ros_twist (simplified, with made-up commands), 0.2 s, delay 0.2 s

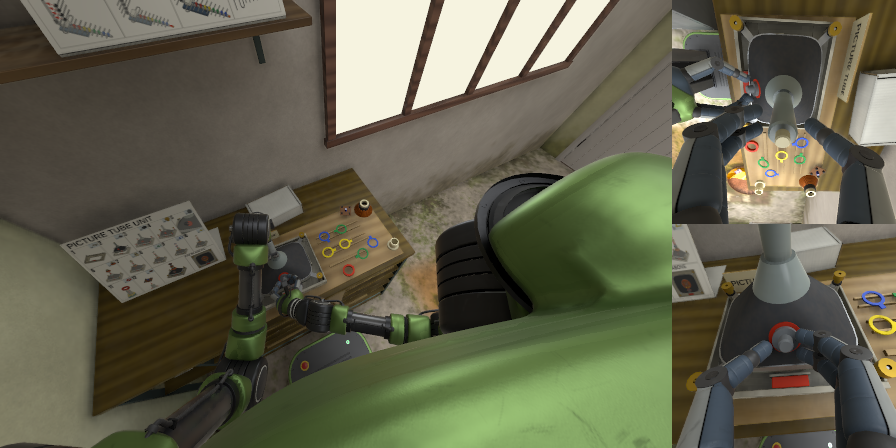R 399 30 921, 82 -1 -57, -1 -100 0, 25, tips 0 -22 146, 12 20 146, -12 21 146. L 485 26 1057, 0 0 -100, 100 -6 0, 46, tips 0 31 145, 12 -32 147, -12 -31 146. Base. Camera 94 -30 1730, 47 -23 -85, -43 -90 0

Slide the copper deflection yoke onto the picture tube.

right_twist: {linear: {x: -0.053, y: -0.001, z: 0.037}, angular: {x: 0.00, y: 0.00, z: -0.02}}
right_gripper: {position: 0.044}
right_thumb: {thumb_x: 0.000, thumb_y: -0.057, thumb_z: 0.000}
right_index: {index_x: 0.000, index_y: 0.062, index_z: 0.000}
right_middle: {middle_x: 0.000, middle_y: 0.057, middle_z: 0.000}
left_twist: {linear: {x: 0.000, y: 0.001, z: 0.070}, angular: {x: 0.00, y: 0.00, z: 0.00}}
left_gripper: {position: 0.046}
left_thumb: {thumb_x: 0.000, thumb_y: 0.000, thumb_z: 0.000}
left_index: {index_x: 0.000, index_y: 0.000, index_z: 0.000}
left_middle: {middle_x: 0.000, middle_y: 0.000, middle_z: 0.000}
cmd_vel: {linear: {x: 0.000, y: 0.000}, angular: {z: 0.00}}
